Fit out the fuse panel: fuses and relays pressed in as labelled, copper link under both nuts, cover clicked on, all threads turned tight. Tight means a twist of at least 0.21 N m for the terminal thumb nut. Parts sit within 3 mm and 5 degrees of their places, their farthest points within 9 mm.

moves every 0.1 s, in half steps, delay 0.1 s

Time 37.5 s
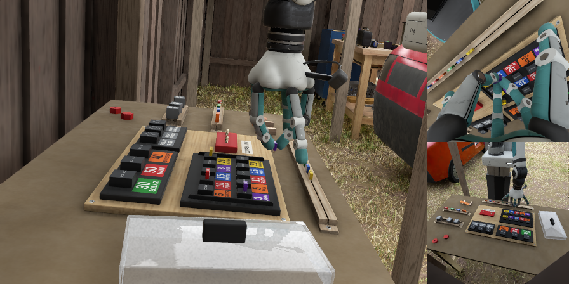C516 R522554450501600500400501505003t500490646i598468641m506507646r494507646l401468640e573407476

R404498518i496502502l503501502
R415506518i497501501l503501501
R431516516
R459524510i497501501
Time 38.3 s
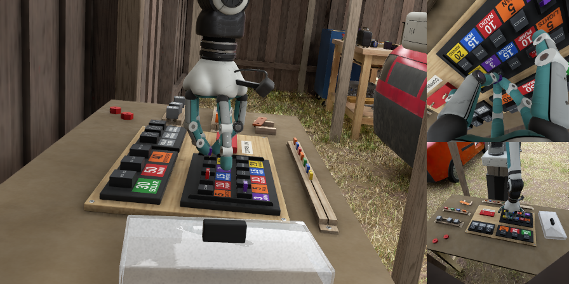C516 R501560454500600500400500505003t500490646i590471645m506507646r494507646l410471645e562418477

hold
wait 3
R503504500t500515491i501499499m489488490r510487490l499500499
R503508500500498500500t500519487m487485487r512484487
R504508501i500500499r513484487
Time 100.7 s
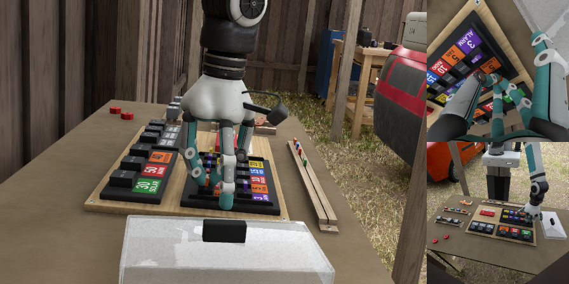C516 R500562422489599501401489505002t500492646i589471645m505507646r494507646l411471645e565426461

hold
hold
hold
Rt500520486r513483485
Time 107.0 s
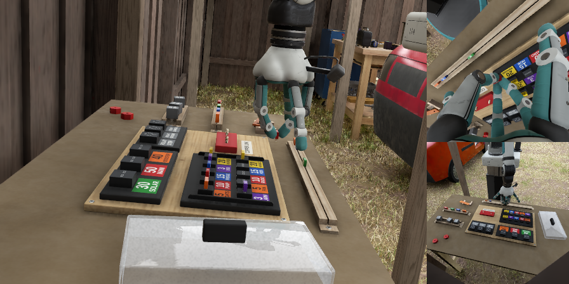C516 R527553461500600501400500505003t500490645i597468641m506507647r494507646l400468640e576403481

R444500414i495502503
R450508423
R460518435i496501502
R476526462
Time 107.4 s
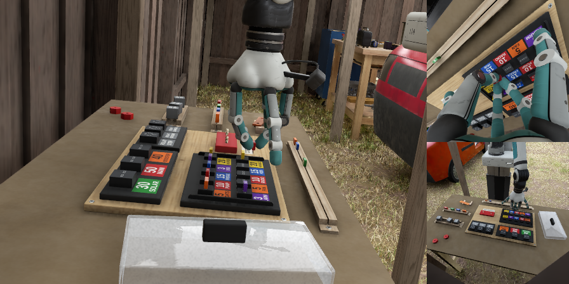C516 R516555444500600501400500505003t500490645i592470644m506507647r494507646l400468640e571411473

R491528486499498501500
R500518500
R501506501
hold
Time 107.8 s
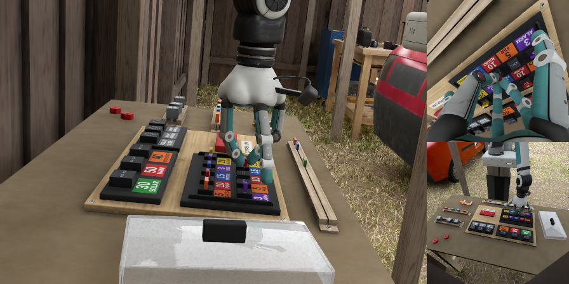C516 R515560442500600500400500505003t500490645i590471645m506507647r494507646l400468640e568414471

hold
R503500503t500509495m492493494r508491493
hold
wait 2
R501500501t500515490m489489490r511487489
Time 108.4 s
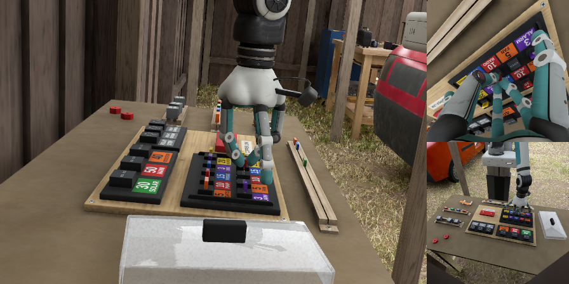C516 R515560442499600500400499505003t500490646i590471645m506507647r494507646l400468640e568414471

R501504501t500518487m487486487r513484486
R501506501t500518487
R501506501
R500504503r514484486
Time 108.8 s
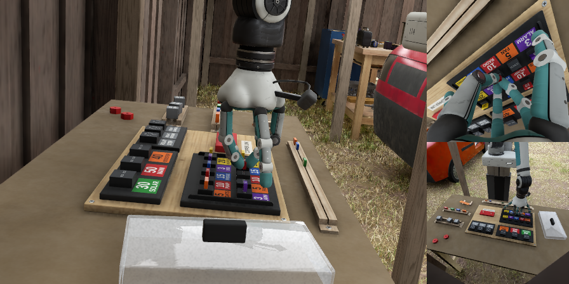C516 R515561442500600500400500505002t500491645i590471645m505507646r494507646l400468640e568415470

R500504503
R504504501
R510506501500500506500
R510508504502500516500
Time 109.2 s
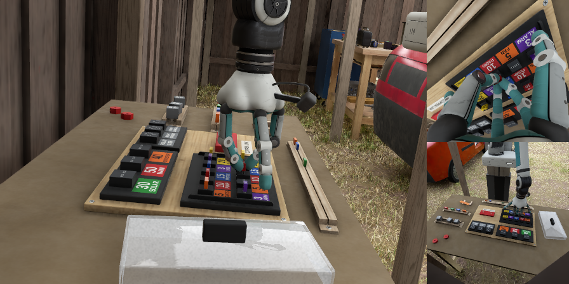C516 R515562442498600500400498505002t500492644i590471645m505507646r494507646l400468640e568415470

R510508504502500524500
R507508501502500518500t500516489r514483485
hold
hold
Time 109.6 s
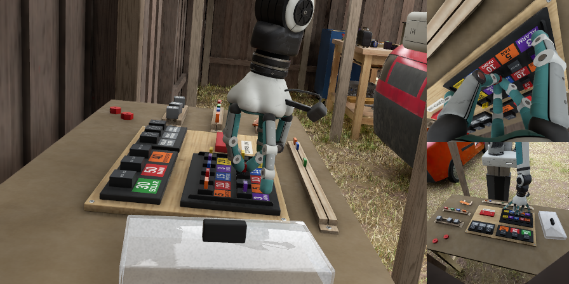C516 R515562442486599501401486505002t500492644i590471645m505507646r494507646l400468640e570414469

hold
Rt500517489m487485487r514482484
R501506504r515482484
R501514504
R504520504
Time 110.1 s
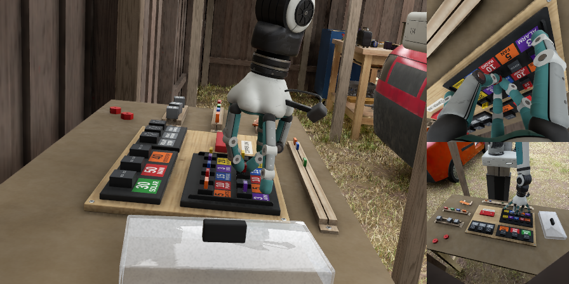C516 R515562442486599501401486504002t500492644i590471645m505507646r494507646l400468640e570414469

R504520504
R504516504500500500500t500518487m488483486r512484487
hold
hold
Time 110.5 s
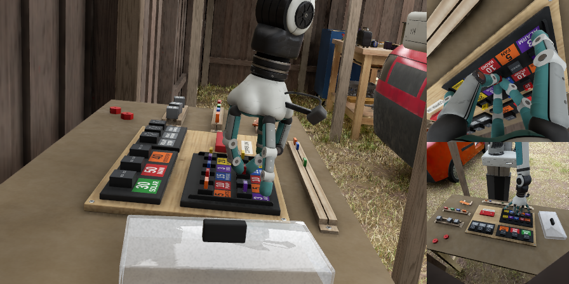C516 R515563442486599501401486505002t500492644i590471645m505507646r494507646l400468640e570414468

R503508503t500510494m494491494r506491494
R501500501t500500501m500500501r501500500
R501498501t500499500m500501500r500501500
hold
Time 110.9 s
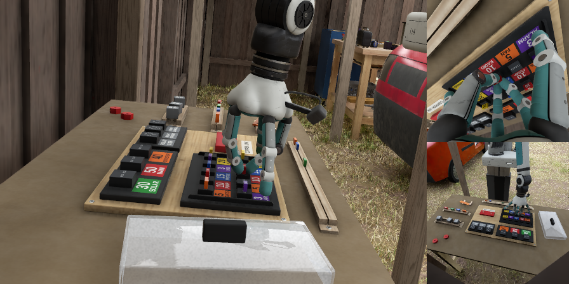C516 R515563442486599501401486505005t500491645i590471645m506509647r493509647l400468640e570414469

R503496503t500499499m500500499r500500499
R503490503m501500499r500500499
R503476503t500495500i501500499m503503499r498503499l499500499
R506462508t500491501i512496493m503505500r497504500l493498495
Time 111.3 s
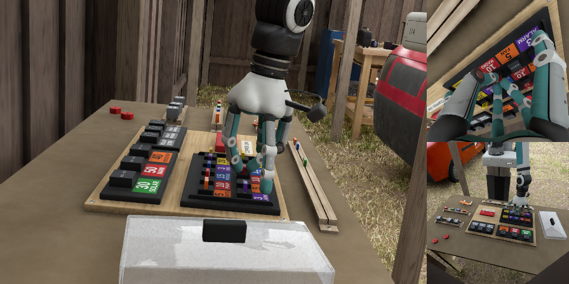C516 R515561442486599501401486504008t500489644i590471645m508510646r492510646l400468640e571412469

R520462534499500499500i513496492m503505500r497505500l490497492
R533470560499500496500t500496502i513496492
R543482582500500494500i512496491l493498494
R549492590500500494500i510497493l495498495
